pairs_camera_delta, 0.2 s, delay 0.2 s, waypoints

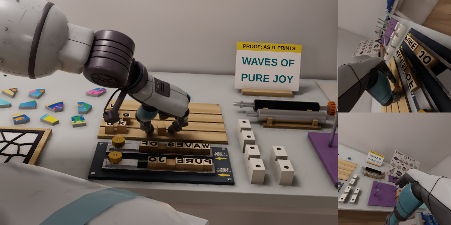R 376 -106 675, -5 89 45, 37 -40 84, 119, tips 21 -14 152, 30 130 154, 6 130 155. L -18 33 999, -12 51 85, -99 2 -15, 16, tips 22 -33 153, 23 -84 155, 9 -54 89. Camera 502, 5 -89 -45

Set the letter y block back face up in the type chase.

R: position x=-1 y=+0 z=+0 thumb thumb_x=+0 thumb_y=+0 thumb_z=+0 index index_x=+0 index_y=+0 index_z=+0 middle middle_x=+0 middle_y=+0 middle_z=+0 | L: position x=+0 y=-8 z=+3 rotation rx=-25.3 ry=+0.6 rz=-4.2 grip=+1 thumb thumb_x=+0 thumb_y=+0 thumb_z=+0 index index_x=+0 index_y=+0 index_z=+0 middle middle_x=+0 middle_y=+0 middle_z=+3
